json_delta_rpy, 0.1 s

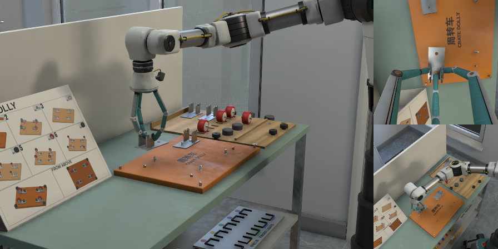R 682 -230 109, -4 -2 -100, -15 99 -1, 20, tips 0 -23 199, 20 14 199, -2 1 193. Base. Camera 1031 1456 636, -26 -93 -27, -96 27 0

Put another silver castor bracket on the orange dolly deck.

{"arm": {"position": {"x": -0.1, "y": 1.4, "z": -8.9}, "rotation": {"roll": 0.0, "pitch": 0.3, "yaw": 0.5}, "grip": 0.03}}
